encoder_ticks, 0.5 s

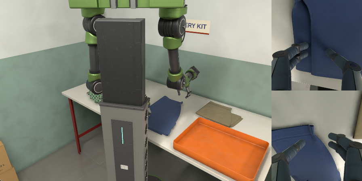R joints 18 11 78 40 -83 97, 543 -301 903, 0 0 -100, -47 -89 0, 56, tips 0 -37 145, 12 36 146, -12 36 146. L joints -40 -12 90 37 -68 100, 280 -20 823, 1 5 -100, -33 -94 -5, 42, tips 0 30 146, 12 -28 147, -12 -29 147. Torso joints 790. Base. Camera -1075 -331 1704, 87 24 -43, 25 -97 -2
2256,2175,2934,2499,1102,3147,56,0,-37,145,12,36,146,-12,36,146,1591,1913,3072,2473,1274,3183,42,0,30,146,12,-28,147,-12,-29,147,790,0,0,2048

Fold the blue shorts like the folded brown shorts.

2256,2175,2934,2499,1102,3147,56,0,-36,145,12,36,146,-12,35,146,1580,1915,3068,2471,1281,3192,25,0,22,146,12,-19,147,-12,-19,147,790,0,0,2048
